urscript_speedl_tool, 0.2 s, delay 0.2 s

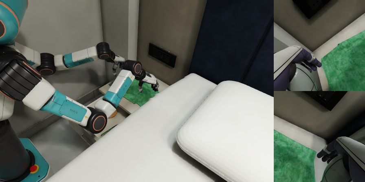R 91 810 880, 0 100 0, 91 0 42, 60, tips 15 10 122, 21 85 123, 4 85 123, -12 86 119, -28 87 105. L -76 808 1031, 0 100 0, -62 0 -78, 60, tips 15 -10 122, 21 -85 123, 4 -85 123, -12 -86 119, -28 -87 105. Camera 1035, 3 69 73, 100 -4 0

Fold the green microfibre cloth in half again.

speedl(in_tool([0.004, 0.014, 0.029, 0.01, 0.00, -0.11]), a=5) # right
rq_move(91) # right
set_thumb([0.000, 0.000, 0.000]) # right
set_index([0.000, 0.000, 0.000]) # right
set_middle([0.000, 0.000, 0.000]) # right
set_ring([0.000, 0.000, 0.000]) # right
set_little([0.000, 0.000, 0.000]) # right
speedl(in_tool([0.010, -0.015, 0.026, 0.00, 0.00, 0.00]), a=5) # left
rq_move(92) # left
set_thumb([0.000, 0.000, 0.000]) # left
set_index([0.000, 0.000, 0.000]) # left
set_middle([0.000, 0.000, 0.000]) # left
set_ring([0.000, 0.000, 0.000]) # left
set_little([0.000, 0.000, 0.000]) # left
